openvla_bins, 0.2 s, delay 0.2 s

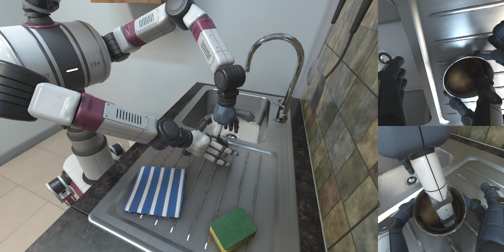R 102 69 645, 74 19 64, 48 52 -71, 75, tips 0 -50 145, 23 78 145, 0 43 146, -23 78 145. L 127 43 676, 2 81 59, -59 48 -65, 126, tips 0 76 144, 23 -74 147, 0 -74 147, -23 -74 147. Camera 1375, 0 -81 -58

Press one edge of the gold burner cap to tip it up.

128 128 128 128 128 128 123 128 128 128 128 128 128 128 128 128 128 128 128 127 125 134 128 128 128 255 128 127 129 128 128 128 128 128 128 128 128 128
